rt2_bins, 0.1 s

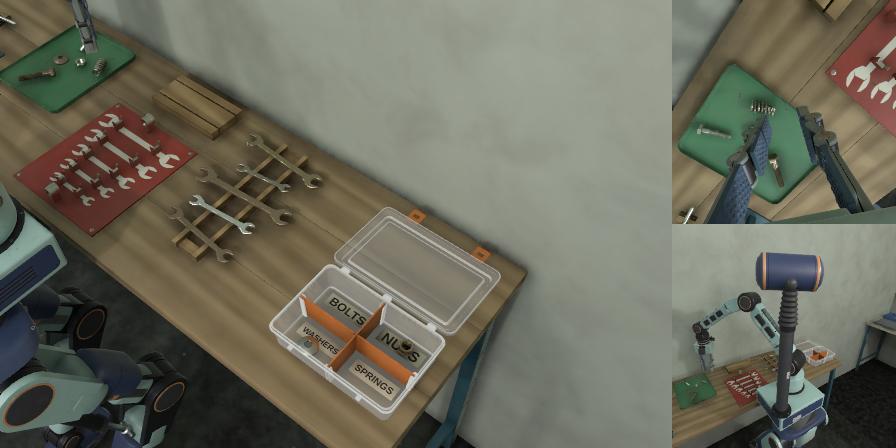R 478 309 921, 0 -1 -100, -57 -82 1, 34. Base. Camera -140 -866 1851, 48 40 -79, 64 -77 0

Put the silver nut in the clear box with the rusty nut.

0 130 145 127 128 127 125 191 128 128 128
